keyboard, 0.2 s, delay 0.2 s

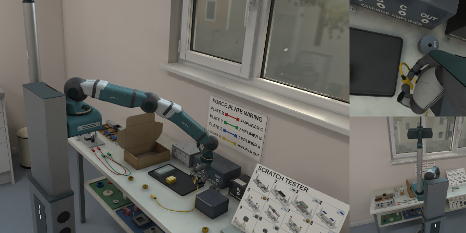R 148 939 1539, -70 71 -10, 70 70 13, 3, tips 18 34 106, 19 59 107, 6 45 64. Base. Camera 1012, 2 36 93, 100 -6 0

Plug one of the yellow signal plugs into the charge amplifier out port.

> d8 w1 i1 q7 l1 x3
